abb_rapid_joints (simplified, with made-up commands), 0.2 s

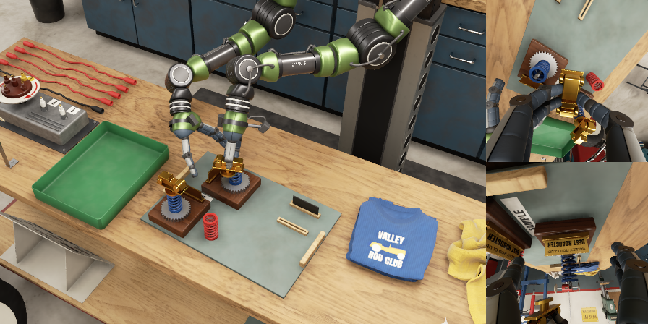R joints 20 16 68 55 -61 158, 618 -232 97, 0 68 -73, -100 1 0, 126, tips 0 -75 145, 12 74 147, -12 74 146. L joints -36 37 60 -39 -72 -111, 673 -119 197, 12 -6 -99, 89 45 8, 17, tips 0 20 145, 12 -13 147, -12 -14 147. Torso joints 797. Base. Camera 1514 502 1232, -58 -40 -71, -56 83 -1
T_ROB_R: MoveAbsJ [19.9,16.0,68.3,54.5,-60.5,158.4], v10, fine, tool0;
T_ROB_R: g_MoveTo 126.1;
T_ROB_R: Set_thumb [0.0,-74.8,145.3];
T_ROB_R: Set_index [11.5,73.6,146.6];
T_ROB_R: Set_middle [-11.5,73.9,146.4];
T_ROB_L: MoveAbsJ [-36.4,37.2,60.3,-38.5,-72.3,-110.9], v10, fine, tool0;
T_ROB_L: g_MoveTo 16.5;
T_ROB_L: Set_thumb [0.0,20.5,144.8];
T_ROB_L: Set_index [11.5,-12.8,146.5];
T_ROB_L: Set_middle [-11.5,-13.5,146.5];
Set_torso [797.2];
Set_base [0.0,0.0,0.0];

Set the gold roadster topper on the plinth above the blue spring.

T_ROB_R: Set_thumb [0.0,-75.1,145.2];
T_ROB_R: Set_index [11.5,73.0,146.7];
T_ROB_R: Set_middle [-11.5,73.3,146.5];
T_ROB_L: MoveAbsJ [-36.5,37.1,60.6,-36.3,-70.2,-117.1], v50, fine, tool0;
T_ROB_L: g_MoveTo 2.1;
T_ROB_L: Set_thumb [0.0,5.1,139.5];
T_ROB_L: Set_index [11.5,0.0,140.9];
T_ROB_L: Set_middle [-11.5,-1.6,141.5];
